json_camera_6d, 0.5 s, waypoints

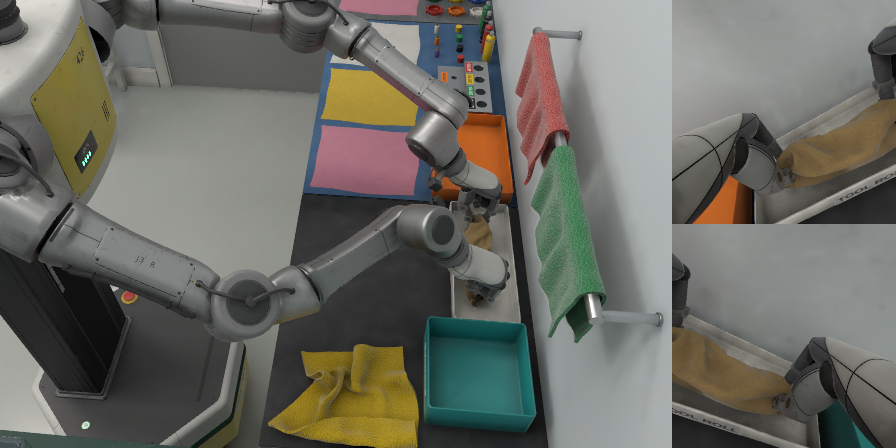R 279 126 1196, 8 57 82, 97 15 -20, 0, tips 17 38 134, 18 53 134, 7 49 68, -11 46 61. L 296 -6 1307, 5 72 70, -100 0 6, 0, tips 17 -41 134, 18 -58 134, 7 -49 67, -11 -47 60. Base. Camera 1036, 0 -64 -77
{"right": {"position": [0.279, 0.126, 1.196], "rotation": [0.237, -0.809, 0.538, 0.968, 0.153, -0.197], "gripper": 0.000, "thumb": [0.017, 0.038, 0.134], "index": [0.018, 0.053, 0.134], "middle": [0.007, 0.049, 0.068], "ring": [-0.011, 0.046, 0.061]}, "left": {"position": [0.296, -0.006, 1.307], "rotation": [-0.043, 0.697, -0.716, -0.998, 0.003, 0.063], "gripper": 0.000, "thumb": [0.017, -0.041, 0.134], "index": [0.018, -0.058, 0.134], "middle": [0.007, -0.049, 0.067], "ring": [-0.011, -0.047, 0.060]}, "base": [0.000, 0.000, 0.000]}

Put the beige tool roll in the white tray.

{"right": {"position": [0.290, 0.131, 1.202], "rotation": [0.238, -0.809, 0.538, 0.968, 0.153, -0.199], "gripper": 0.000, "thumb": [0.020, 0.066, 0.122], "index": [0.023, 0.030, 0.122], "middle": [0.007, 0.049, 0.068], "ring": [-0.011, 0.046, 0.061]}, "left": {"position": [0.308, 0.000, 1.311], "rotation": [-0.042, 0.696, -0.717, -0.998, 0.004, 0.062], "gripper": 0.000, "thumb": [0.020, -0.066, 0.122], "index": [0.023, -0.034, 0.122], "middle": [0.007, -0.048, 0.068], "ring": [-0.011, -0.046, 0.060]}, "base": [0.000, 0.000, 0.000]}
